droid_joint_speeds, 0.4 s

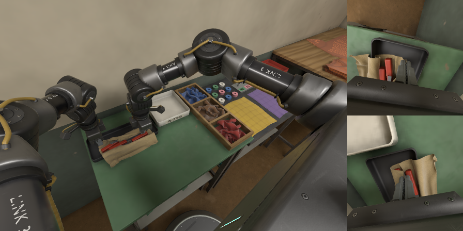R joints 97 -8 -119 71 -62 9 86, 578 8 33, 12 -1 -99, -99 9 -12, 3. L joints 93 11 -119 62 -66 16 48, 636 186 23, 0 0 -100, 100 -9 0, 2. Torso joints 754. Base. Camera 161 175 615, 52 -43 -74, -60 -80 5

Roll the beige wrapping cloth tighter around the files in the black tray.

[0.00, 0.00, 0.00, -0.02, 0.00, 0.01, -0.01, 0.96, 0.00, 0.00, 0.00, 0.00, 0.00, 0.00, 0.00, 0.97, 0.000, 0.000, 0.000, 0.000]
